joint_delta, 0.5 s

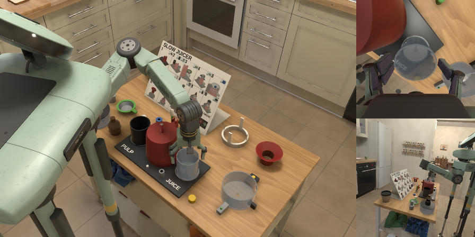R joints 8 107 90 125 76 80 30, 349 -371 101, 0 0 -100, 31 -95 0, 104. Torso joints 618. Base. Camera -441 -549 1100, 69 19 -70, 26 -97 -1

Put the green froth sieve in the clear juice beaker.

R477529352454393619547510 T499 B500500500
